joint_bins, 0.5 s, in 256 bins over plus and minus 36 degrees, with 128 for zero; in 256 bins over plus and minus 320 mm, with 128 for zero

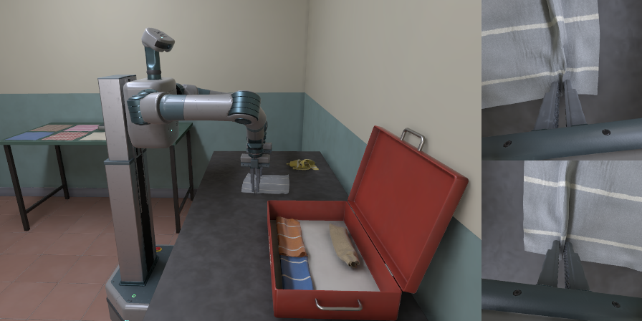R joints 97 23 -122 113 -97 59 5, 513 -83 14, 1 3 -100, 100 -9 0, 10. L joints 79 33 -98 112 -104 79 -15, 530 121 14, 0 -3 -100, -100 9 0, 10. Torso joints 679. Base. Camera 527 -1507 625, -5 95 -31, 100 5 -1

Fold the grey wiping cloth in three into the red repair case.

131 129 129 129 131 130 128 13 130 128 129 129 130 130 128 14 128 128 128 128
